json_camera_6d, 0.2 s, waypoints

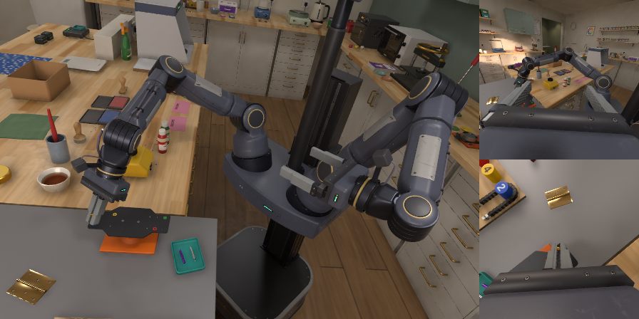R -367 148 760, -38 91 14, -84 -41 35, 5. L 132 6 640, -74 -42 52, 66 -34 67, 110. Camera 702, 14 -80 -59
{"right": {"position": [-0.367, 0.148, 0.760], "rotation": [-0.377, -0.014, -0.926, -0.844, -0.406, 0.350], "gripper": 0.005}, "left": {"position": [0.132, 0.006, 0.640], "rotation": [0.110, -0.840, -0.531, 0.659, -0.338, 0.672], "gripper": 0.110}}

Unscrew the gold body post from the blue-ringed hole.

{"right": {"position": [-0.368, 0.148, 0.759], "rotation": [-0.057, 0.093, -0.994, -0.979, -0.199, 0.037], "gripper": 0.000}, "left": {"position": [0.132, 0.006, 0.640], "rotation": [0.110, -0.841, -0.530, 0.659, -0.338, 0.672], "gripper": 0.110}}
